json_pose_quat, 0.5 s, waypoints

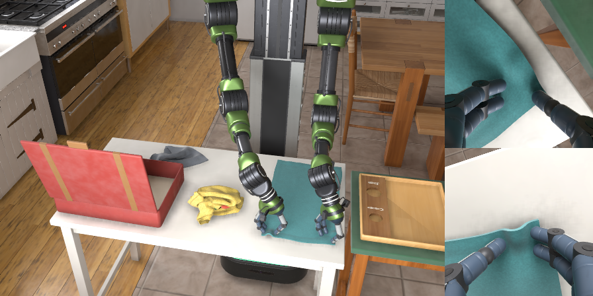R 648 68 19, 0 0 -100, -19 -98 0, 30, tips 0 -24 145, 12 22 146, -12 24 146. L 641 276 18, -1 0 -100, 72 70 -1, 31, tips 0 24 145, 12 -23 146, -12 -25 146. Base. Camera 1919 169 1232, -81 -17 -56, -20 98 -1
{"right": {"position": [0.648, 0.068, 0.019], "rotation": [0.002, -0.995, 0.097, 0.000], "gripper": 0.030, "thumb": [0.000, -0.024, 0.145], "index": [0.012, 0.022, 0.146], "middle": [-0.012, 0.024, 0.146]}, "left": {"position": [0.641, 0.276, 0.018], "rotation": [0.002, -0.389, -0.921, 0.003], "gripper": 0.031, "thumb": [0.000, 0.024, 0.145], "index": [0.012, -0.023, 0.146], "middle": [-0.012, -0.025, 0.146]}, "base": [0.000, 0.000, 0.000]}

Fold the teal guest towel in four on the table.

{"right": {"position": [0.648, 0.067, 0.015], "rotation": [0.001, -0.995, 0.096, 0.001], "gripper": 0.005, "thumb": [0.000, -0.017, 0.146], "index": [0.012, 0.014, 0.146], "middle": [-0.012, 0.018, 0.147]}, "left": {"position": [0.641, 0.277, 0.015], "rotation": [0.003, -0.389, -0.921, 0.001], "gripper": 0.020, "thumb": [0.000, 0.018, 0.145], "index": [0.012, -0.017, 0.146], "middle": [-0.012, -0.024, 0.146]}}
